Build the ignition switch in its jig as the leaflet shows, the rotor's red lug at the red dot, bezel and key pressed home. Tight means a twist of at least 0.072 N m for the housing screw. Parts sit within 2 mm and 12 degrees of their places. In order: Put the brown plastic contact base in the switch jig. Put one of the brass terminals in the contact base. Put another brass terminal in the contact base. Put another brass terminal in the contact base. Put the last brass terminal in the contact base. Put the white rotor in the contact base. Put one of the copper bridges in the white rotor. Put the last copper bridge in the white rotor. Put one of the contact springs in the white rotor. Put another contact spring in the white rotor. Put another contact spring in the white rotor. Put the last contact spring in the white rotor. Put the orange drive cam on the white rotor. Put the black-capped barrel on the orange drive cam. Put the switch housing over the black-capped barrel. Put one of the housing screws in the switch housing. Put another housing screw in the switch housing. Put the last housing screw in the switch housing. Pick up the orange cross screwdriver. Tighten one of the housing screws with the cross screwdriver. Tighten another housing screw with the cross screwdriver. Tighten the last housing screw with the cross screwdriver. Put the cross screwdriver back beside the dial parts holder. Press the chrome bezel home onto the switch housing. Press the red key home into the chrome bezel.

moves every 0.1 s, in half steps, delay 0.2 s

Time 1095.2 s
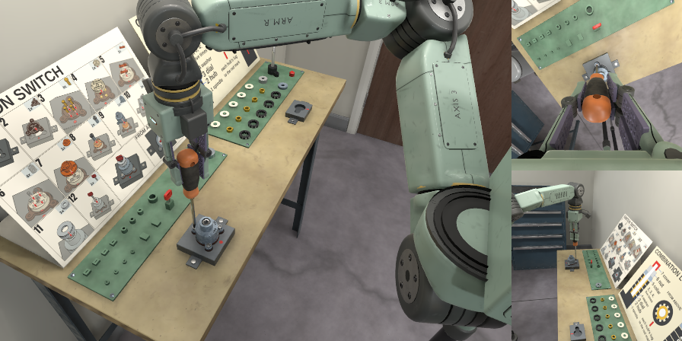C545 R476611359500600500582500558030e563556383

R500506500500602500500e498504502
R500506500500600500500e498502502
R500506500500600500500e498502500
R498506504498582498500e498502502
R498506504498546498500
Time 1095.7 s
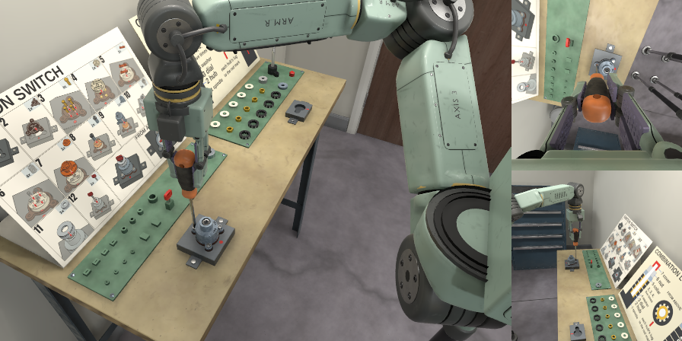C545 R476611359499600501596501473030e563556383

hold
hold
R500496498502494500500e497512508
R502490498502482500500e491530519
R500490498500446500500e473576544
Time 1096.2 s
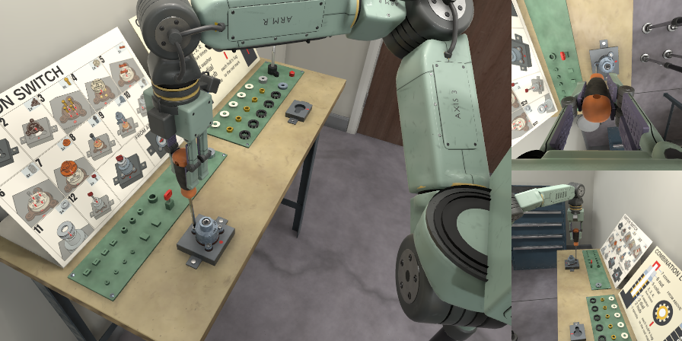C545 R476611359500600500584500446030e563556382

R500494500500412500500e467590548
R498500500500388498500e472568534
R498500500500382498500
R502500500500378500500
R500500500500376500500e492520506
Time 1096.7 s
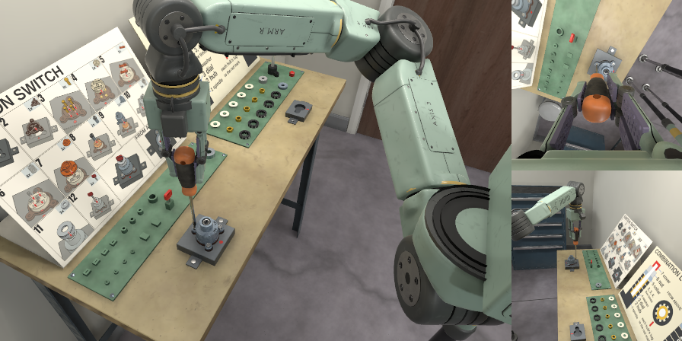C545 R476610359500600500600500508030e558571391

R500502500500376500500e496508502
R500498500500378500500e498502500
R500500500500376500500e502502502
R502500502500376500500e504494498
R502500500500378500500e500504502
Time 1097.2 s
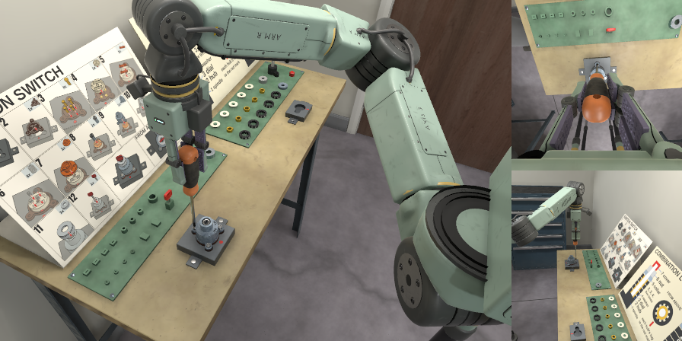C545 R476610359500600500537500593030e555576392

R500500500500376500500e500502500
R500500500500378500500e502496498
R502500500500378500500e502498500
R500498500500378500500e502496500
R500498500500376500500e494504500
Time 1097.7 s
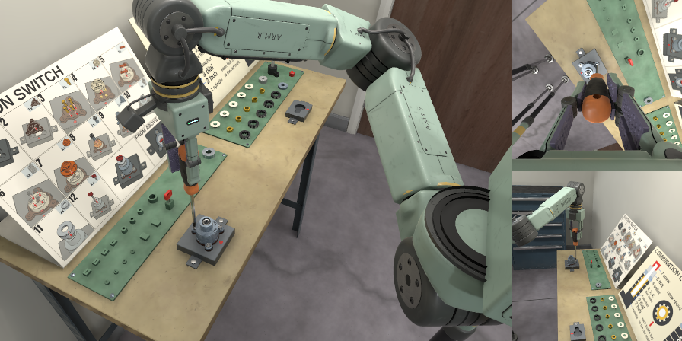C545 R476610359500600500435500576030e556576392

R500500502500378500500e500502500
R500500500500376500500e498502500
R500500502500376500500e500500500
R498500500500376500500e502492498
R500500502500376500500e500500500
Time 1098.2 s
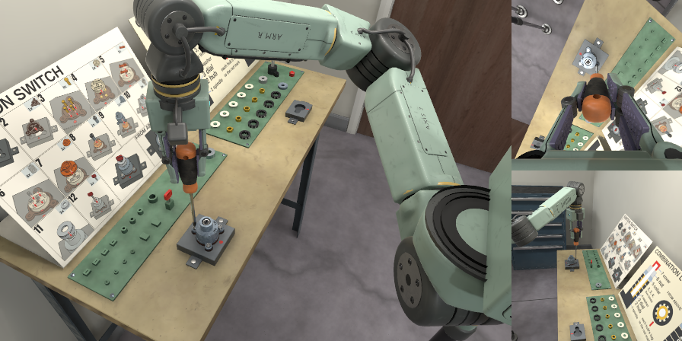C545 R476610359500600500403500478030e556576393

R500500498502384500500e502494498
R500508500500426500500
R500514500500478500500
R500512500500544500500e512480493
R500506500500594500500e515468489
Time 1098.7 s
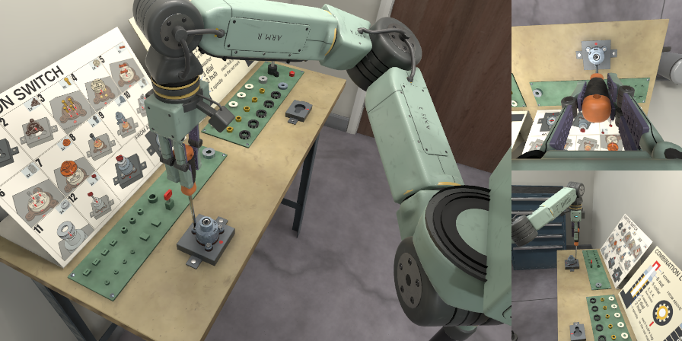C545 R476611359500600500455500411030e556576392

R500506500500622500500
R500506498500626500500e515468487
R500506498500628500500e509480491
R500506498500628500500e500504502
R500506502498626500500e502500500
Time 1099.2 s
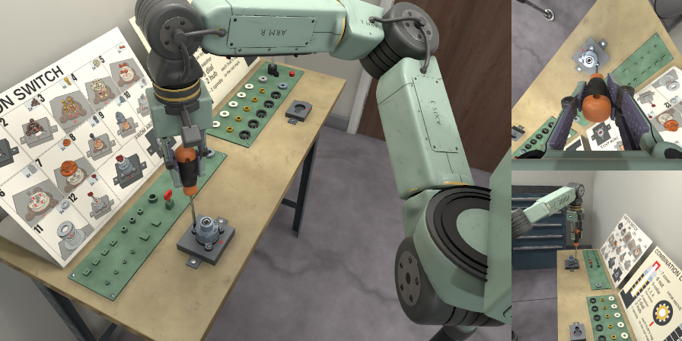C545 R476611359500600500403500477030e559569390

R500506502498624500500e504498500
R498506498500626500500e500504502
R500506498500626500500e498506502
R498506498500628500500e500504502
R500506498500630502500e502502502
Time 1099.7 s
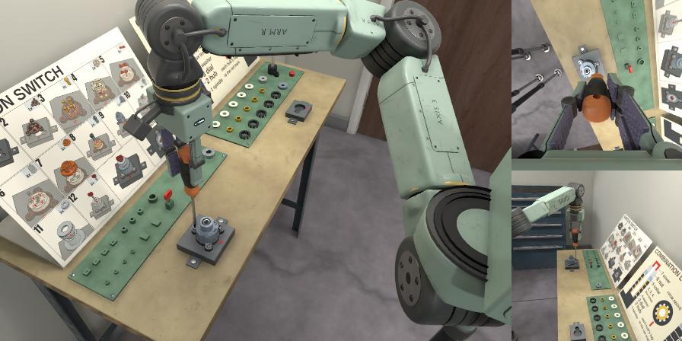C545 R476611359500600500436500577030e559568389

R498506498500626500500e502498500
R498506502498628500500e502502502
R498506502498628500500e498510504
R498506500500628500500e502500500
R498506500500626500500e500502500
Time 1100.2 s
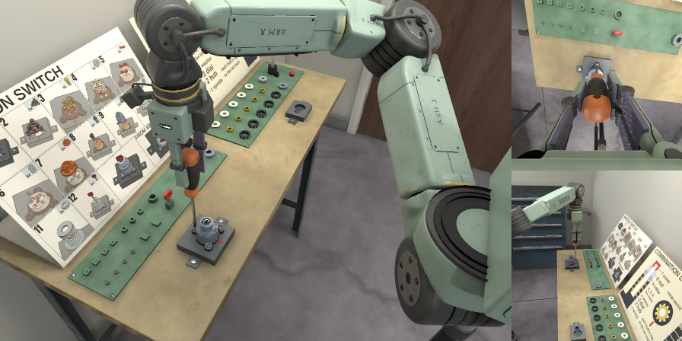C545 R476612359500600500541500591030e559568389

R498506500500628500500e502500502
R500506500500630502500e500506504
R498506500500626500500e502502502
R498506500500626500500e502502500
R498506500500618500500
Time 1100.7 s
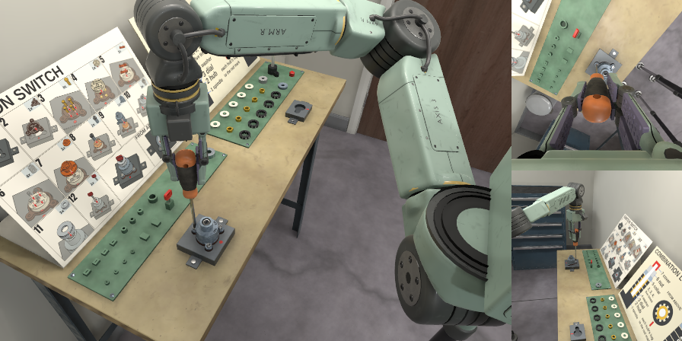C545 R476612359500600500600500492030e559568389

R502506500500578502500e510484493
R502506500500532502500
hold
hold
R500496500500496500500
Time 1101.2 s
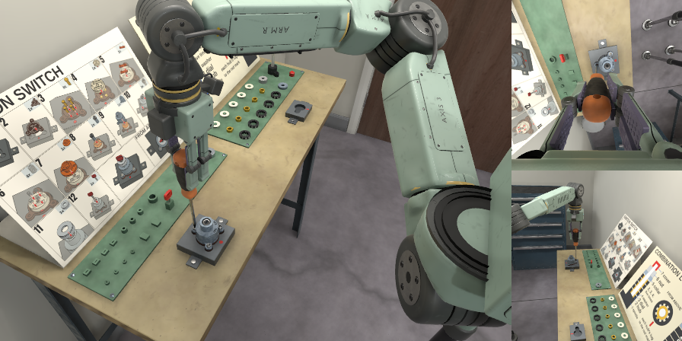C545 R476612359500600500580501440030e560566388

R500490500500484500500
R500490500500450500500
R498494500500414498500
R498498500500392498500
R500500500500380500500e475556520
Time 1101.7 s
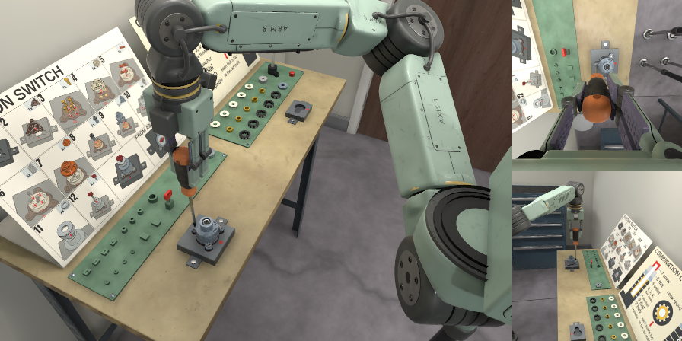C545 R476610359500600500592500461030e560567389

R500500500500378500500e487536513
R502500500500378500500e488518505
R500498500500376500500e500498500
R500502500500376500500e504492498
R500500500500378500500e500500500
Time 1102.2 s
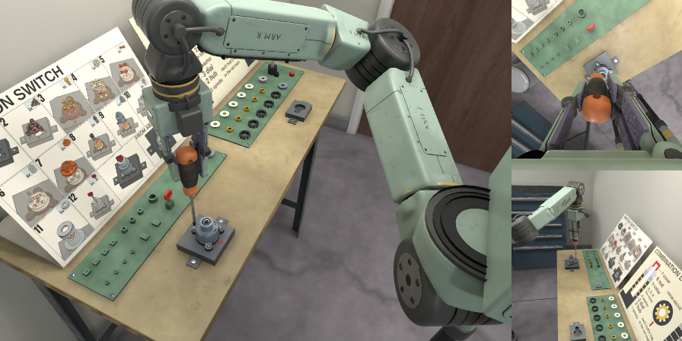C545 R476610359500600500578500562030e555577393

R500500500500378500500e502498500
R500500500500376500500e500504502
R502500502500376500500e502500500
R500500500500378500500e500502500
R500498500500380500500e500500500
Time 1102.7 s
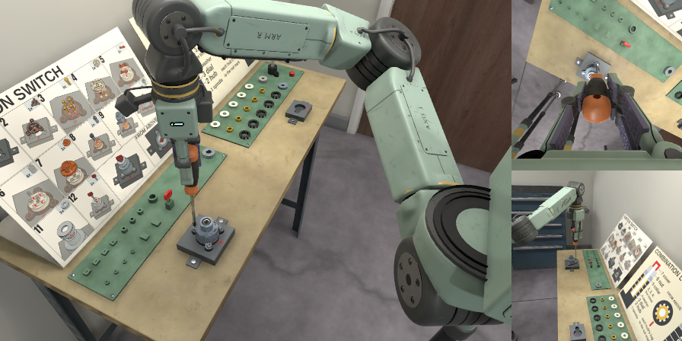C545 R476610359500600500480500598030e555576392

R500498500500376500500e502494498
R500500500500374500500e502498500
R500500502500376500500e500500500
R500500500500376500500e500500500
R500500502500376500500e498506502
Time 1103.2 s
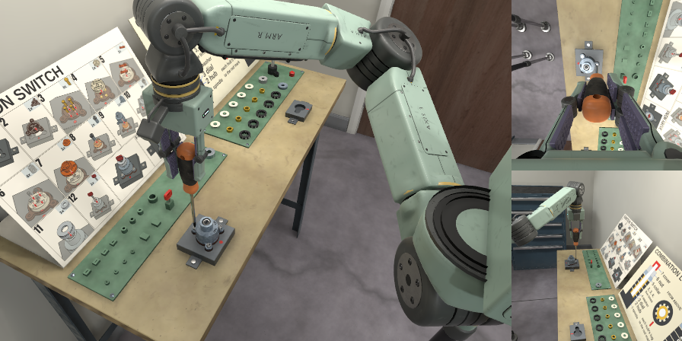C545 R476610359500600500402500518030e556576392

R500500500500374500500e500500500
R500500500500376500500e498506502
R500500498502384500500e502494498
R500506500500424500500
R500514500500476500500
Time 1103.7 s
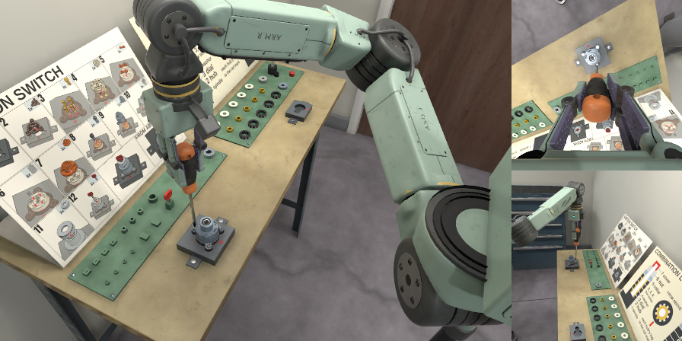C545 R476610359500600500430500428030e555577393

R500512500500544500500e512484495
R500506500500594500500e517470491
R500504500500620500500
R500504498500622500500
R500504498500626500500e509478491
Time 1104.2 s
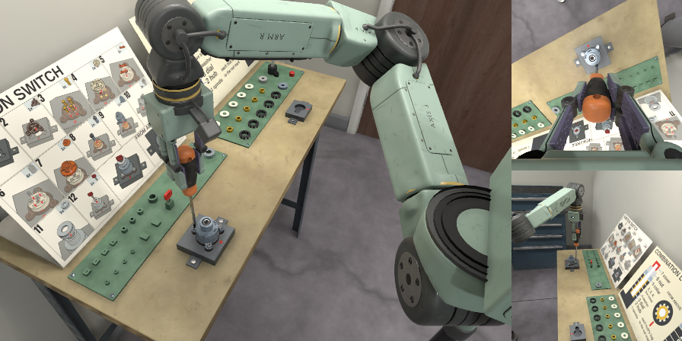C545 R476612359500600500418500443030e557574392

R500504498500624500500e500504502
R500504502498624500500e500502500
R500504502498624500500e502502500
R500504498500626500500e500502502
R500504498500624500500e500498500
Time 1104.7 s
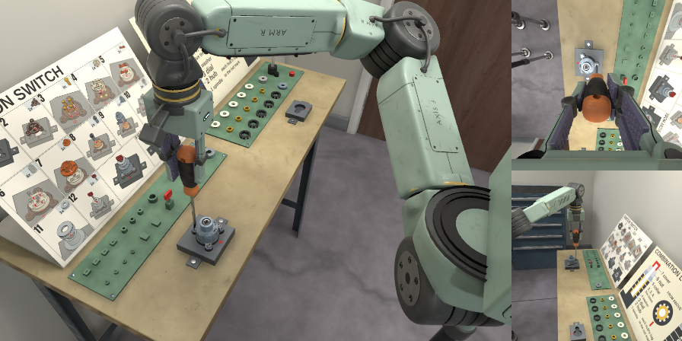C545 R476612359500600500412500547030e559569390

R500506498500624500500e500500500
R498506498500624500500e500502500
R498506498500626500500e498502500
R498504502498626500500e498508504
R502504502498624502500e502502502
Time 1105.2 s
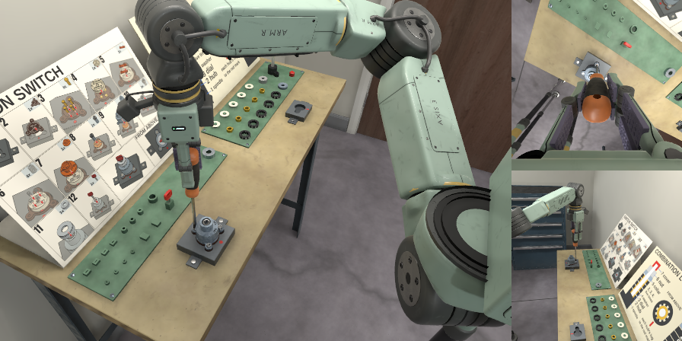C545 R476612359500600501501499600030e559568389

R498506500500624500500e502502502
R498504498500626500500e496506502
R498504500500624500500e500498498
R498504500500624500500e502500500
R498506500500626500500e502498500
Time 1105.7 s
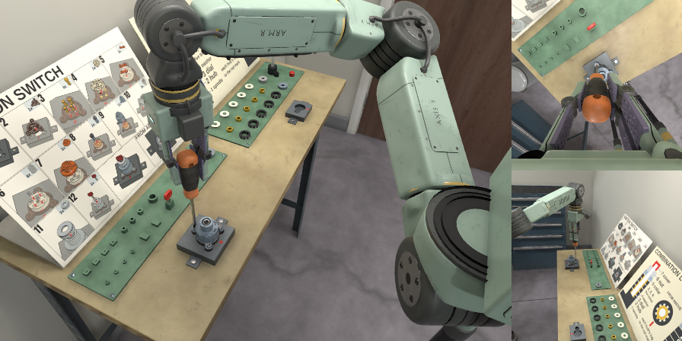C545 R476612359500600500594500535030e559568389

R498504500500626500500e498506504
R498504500500616500500e504498500
R498504500500578500500
hold
hold
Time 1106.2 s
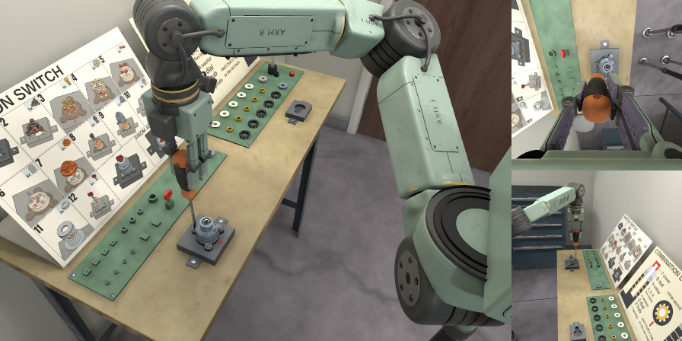C545 R476612359500600500584500445030e559568389

hold
R502498500500496502500
R502490500500486502500
R500490500500450500500
R498494500500412498500
R500500500500388500500e475554522
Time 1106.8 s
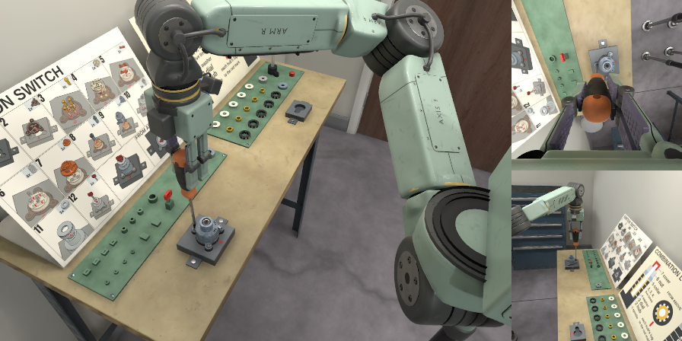C545 R476611359500600500583500444030e560567389

R502500500500382500500e481546517
R502500500500378500500e489524509
R500500500500378500500e496502500
R500500500500376500500e500500500
R500500500500374500500e502494498
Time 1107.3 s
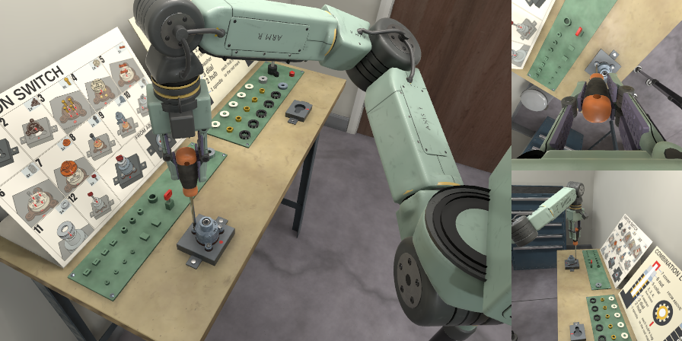C545 R476610359500600500594500533030e555577393

R500498500500378500500e502494498
R500498500500376500500e500500500
R500500500500376500500e502500500
R500500500500376500500e498506502
R500500502500378500500e502500500
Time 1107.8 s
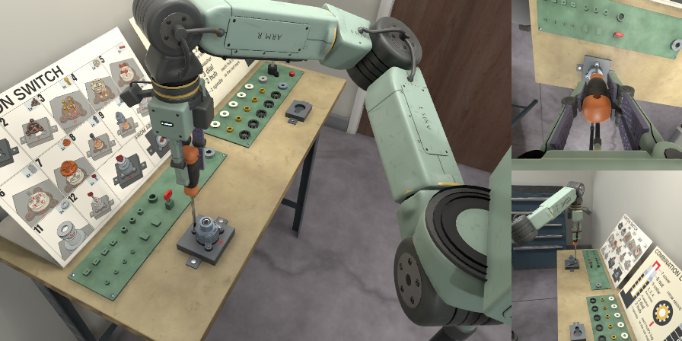C545 R476610359500600500514500599030e556576392

R500500500500378500500e500504502
R502500502500380500500e500500500
R500498500500378500500e504492498
R500500502500374500500e500500500
R500500500500378500500e500500500
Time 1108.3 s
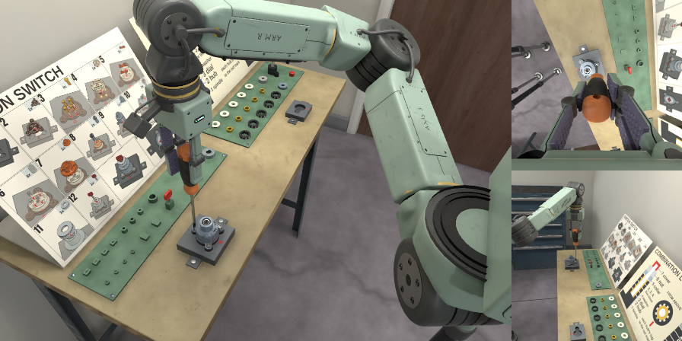C545 R476610359500600500419500558030e555577393

R500500500500376500500e500500500
R500498498502378500500e498502500
R498498500500376500500e500500500
R500502500500384500500e498506502
R500508502500424500500
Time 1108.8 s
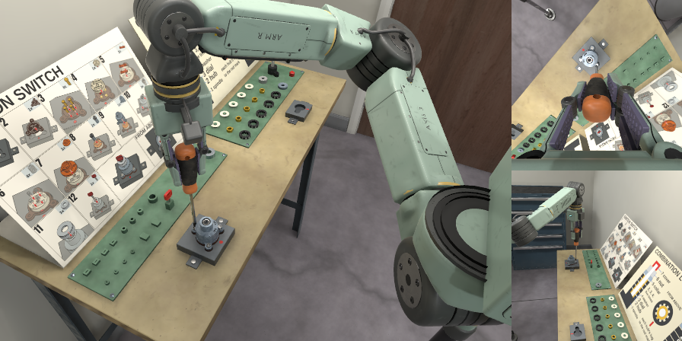C545 R476610359500600500411500454030e555577393

R500514500500478500500
R502512500500544500500
R502506500500594500500
R502506498500618500500
R498506498500626498500e515458483
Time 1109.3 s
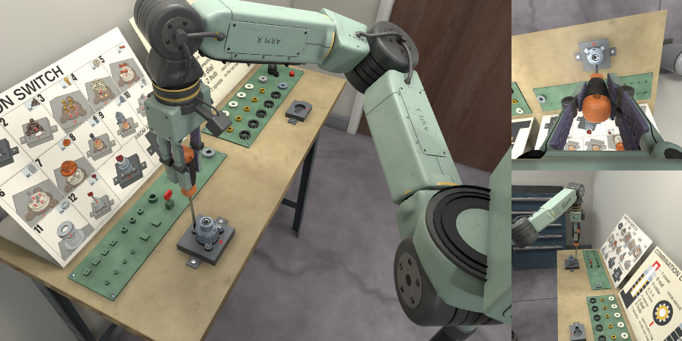C545 R476612359500600500438500421030e556577393

R498506498500626498500e509470487
R502506502498624500500e506486494
R500506502498626500500e502502502
R500506498500628500500e502500500
R500506498500626500500e498498498
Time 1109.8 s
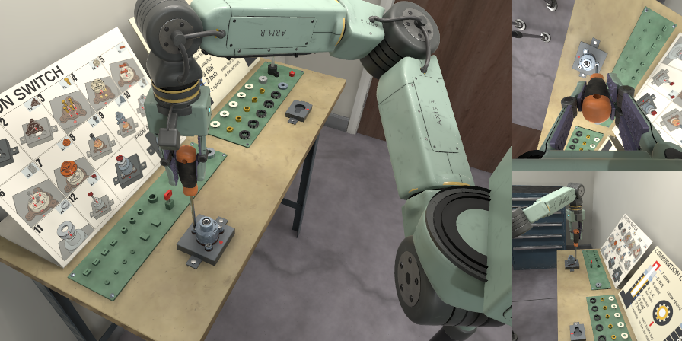C545 R476612359500600500401500515030e559569390

R500506498500626500500e500504502
R500506500498624500500e502500500
R500506500498626500500e500500500
R498506498500626500500e498506504
R498506498500626500500e496508504
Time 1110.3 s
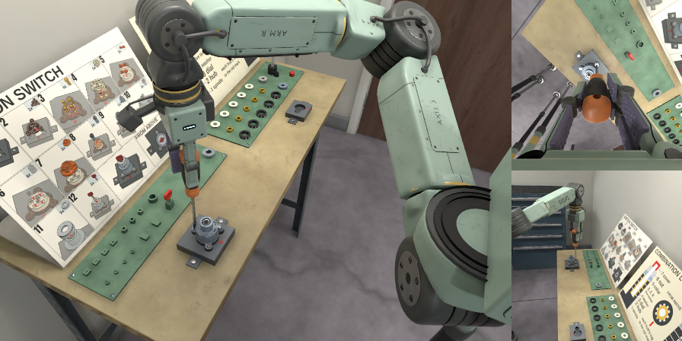C545 R476612359500600500468500595030e559568389

R498506502498626500500e498506502
R498506502498626500500e502504502
R498506500500624500500e502498500
R498506500500626500500e500502500
R498506500500628500500e504502502
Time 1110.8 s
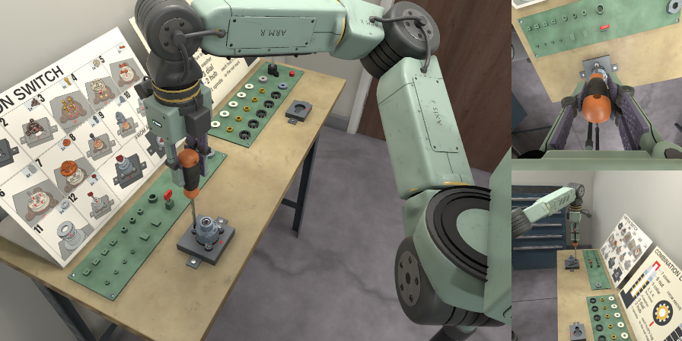C545 R476612359500600500570500572030e559569390

R498506500500624500500e504498500
R498506500500626500500e506492498
R502506500500620502500e508490496
R502506500500578502500
R500506500500532500500
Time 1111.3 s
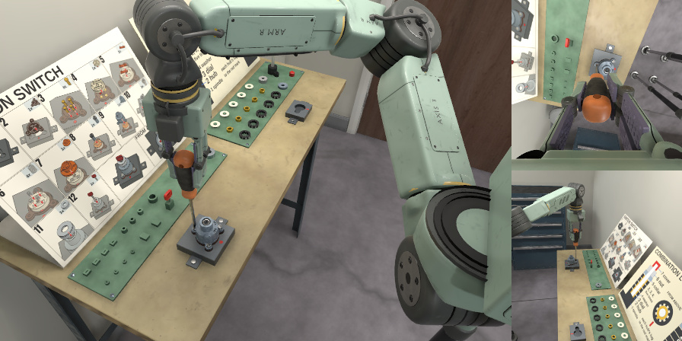C545 R476612359500600500596500471030e559567389

hold
hold
R500498500500496500500
R500490500500486500500
R500490500500450500500e489526513
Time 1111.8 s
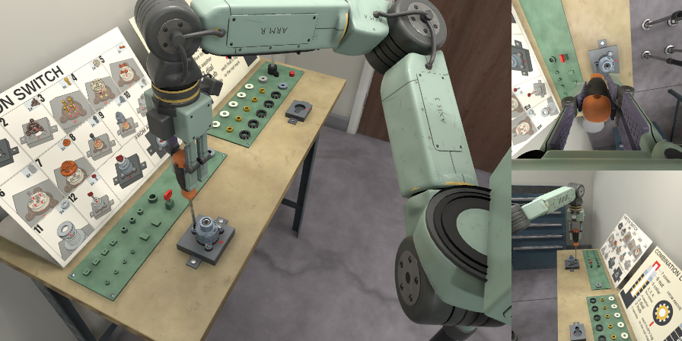C545 R476612359500600500580500440030e560566388

R500494500500412500500e481544519
R500500500500388500500
R500500500500380500500
R502500500500378500500e486522507
R500500498502376498500e492508502
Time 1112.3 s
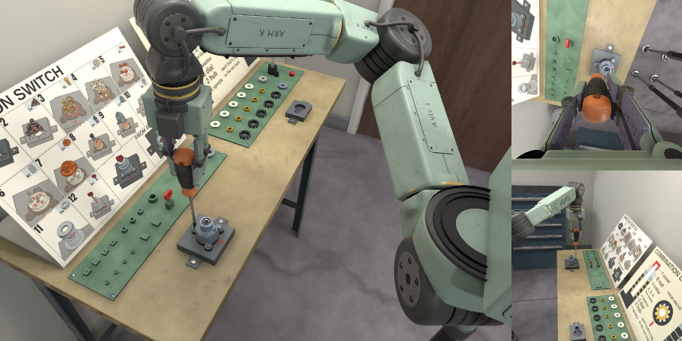C545 R476611359500600500600500491030e557573391

R500500498502378500500e498500500
R500500500500376500500e504494498
R502500500500378500500e502500500
R502498500500376500500e502500500
R500498500500376500500e500500500
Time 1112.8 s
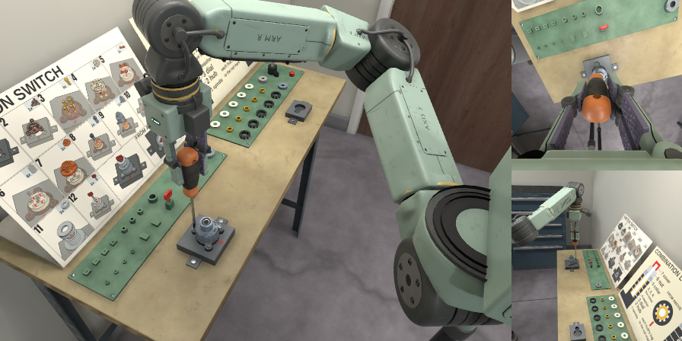C545 R476611359500600500555500583030e555576392

R498500502500378498500e498500500
R500500502500374500500e500500500
R500500500500378500500e502500500
R502500500500376500500e502498500
R500500500500378500500e502498500
